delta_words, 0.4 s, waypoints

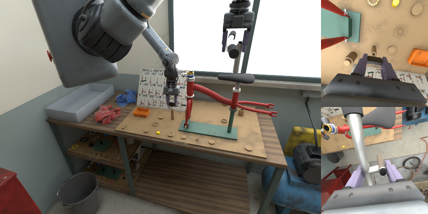R 274 159 695, 0 100 0, 95 0 -33, 61. L 45 561 1002, 0 100 0, -95 0 32, 41. Base. Camera 698, -3 50 86, 100 6 0

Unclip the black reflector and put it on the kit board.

R up 2 tipaway 0 close 10 L right 3 down 20 away 1 close 10 B500500500
